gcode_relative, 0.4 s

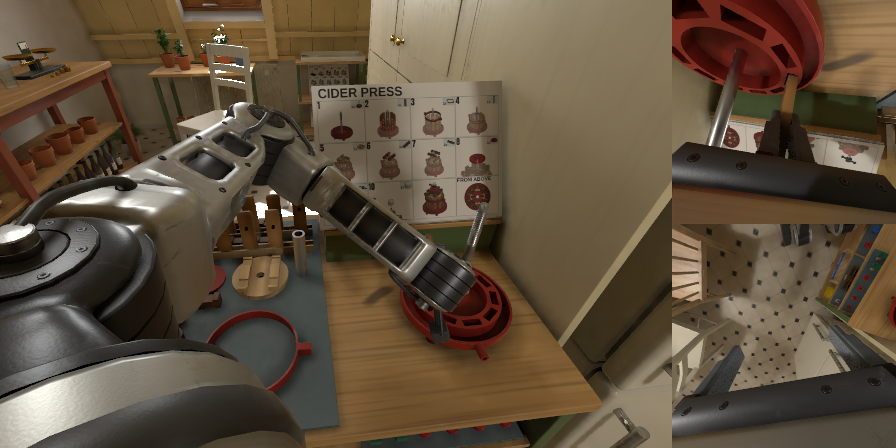R 369 -283 423, 0 0 -100, 0 100 0, 110. L 489 305 113, 59 49 -64, -63 77 1, 11. Base. Head 52 37. Camera 94 68 533, 50 63 -60, 78 -62 0

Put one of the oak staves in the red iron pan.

T2 G91 G1 X0.4 Y0.0 Z-3.9 A0.0 B0.0 C0.0 S0.0
